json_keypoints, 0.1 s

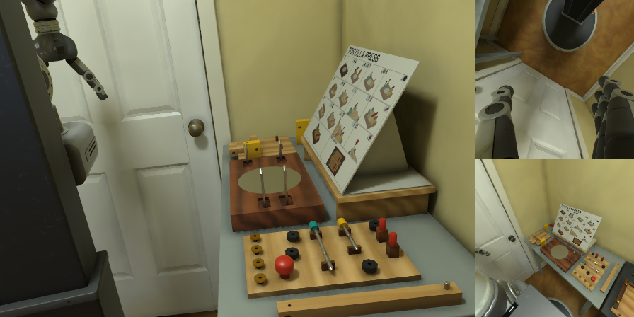R 389 -2 295, 0 0 -100, -37 93 0, 152, tips 0 -92 176, 30 90 178, 0 90 178, -30 90 178. Base. Camera -693 -298 461, 92 -13 -36, -18 -98 -11
{"arm": {"points": [388.8, -1.6, 414.7, 420.7, -81.8, 294.9, 357.0, 78.3, 294.6], "thumb": [0.0, -92.4, 176.0], "index": [30.3, 90.2, 178.2], "middle": [0.0, 90.1, 178.2], "ring": [-30.3, 90.1, 178.2]}, "base": [0.0, 0.0, 0.000]}

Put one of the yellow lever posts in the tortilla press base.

{"arm": {"points": [389.8, -1.4, 414.1, 421.4, -81.6, 294.2, 357.7, 78.5, 294.1]}, "base": [50.0, 0.0, 0.000]}
